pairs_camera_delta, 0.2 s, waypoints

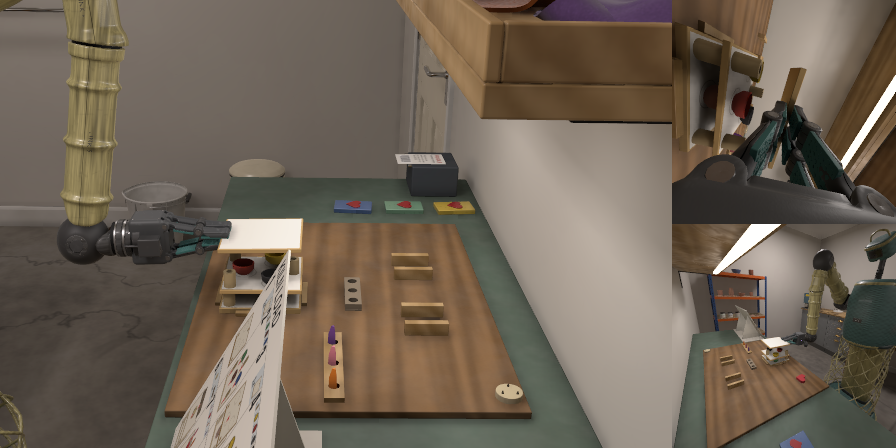R -195 19 1356, 100 -3 0, -2 -93 -37, 7. Base. Camera 660, 2 -93 -38

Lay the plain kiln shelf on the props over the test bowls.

position x=-2 y=+4 z=+2 rotation rx=+0.0 ry=+0.1 rz=-0.2 grip=-7 | base forward=+0 left=+0 turn_left=+0.0
